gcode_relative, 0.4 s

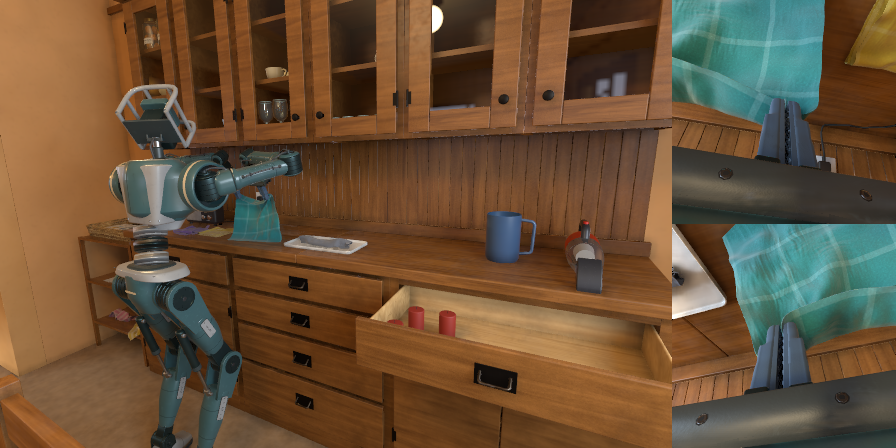R 473 -114 396, 44 -2 -90, 3 100 -1, 2. L 480 67 394, 44 -2 -90, 4 100 0, 2. Base. Camera -834 -1260 599, 85 50 -20, 50 -86 -3

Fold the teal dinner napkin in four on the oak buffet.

T1 G91 G1 X36.1 Y-2.4 Z-21.6 A0.1 B-2.2 C-0.1 S3.6
T2 G91 G1 X35.3 Y-2.3 Z-21.5 A-0.1 B-2.2 C0.0 S2.9
